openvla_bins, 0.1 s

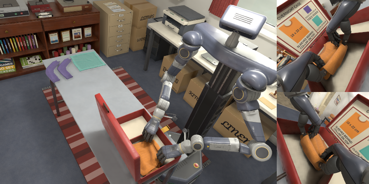R 75 301 1257, -21 81 55, -41 43 -80, 5, tips 15 39 123, 22 58 125, 4 59 125, -13 53 122, -28 55 109. L 143 387 1181, -32 70 64, 95 19 26, 4, tips 17 -43 122, 21 -62 125, 4 -62 125, -12 -57 122, -28 -59 109. Base. Camera 1120, 13 -72 -68

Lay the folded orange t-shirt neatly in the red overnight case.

129 128 130 126 127 129 0 128 128 128 128 128 128 128 128 128 128 128 128 128 128 128 129 128 130 128 126 130 0 128 128 128 128 128 128 128 128 128 128 128 128 128 128 128 128 128 128
